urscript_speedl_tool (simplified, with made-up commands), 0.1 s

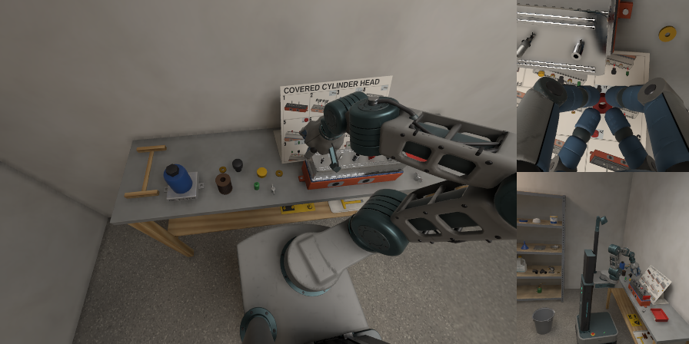R 187 515 430, 3 90 44, -83 -23 51, 15, tips 0 -18 157, 17 0 157, 0 17 157, -17 0 157. Base. Head -10 58. Camera 697, 0 85 53, 100 0 0

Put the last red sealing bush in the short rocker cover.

speedl(in_tool([-0.095, -0.209, -0.014, 0.53, 0.54, 0.11]), a=5)
rq_move(254)
set_thumb([0.000, 0.000, 0.000])
set_index([0.000, 0.000, 0.000])
set_middle([0.000, 0.000, 0.000])
set_ring([0.000, 0.000, 0.000])
set_base([0.000, 0.000, 0.00])
set_head([0.00, 0.00])
